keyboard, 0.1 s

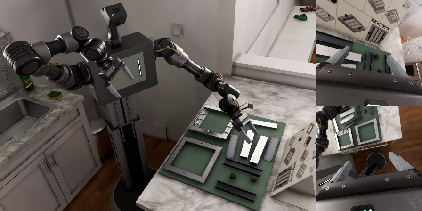R -220 672 1086, 44 90 0, -45 22 -87, 110. L 376 1012 1049, 50 62 -61, -54 -33 -78, 110. Base. Camera 1184, -6 59 80, 100 10 0

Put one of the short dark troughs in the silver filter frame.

L> a6 f7 s10 i4 l1
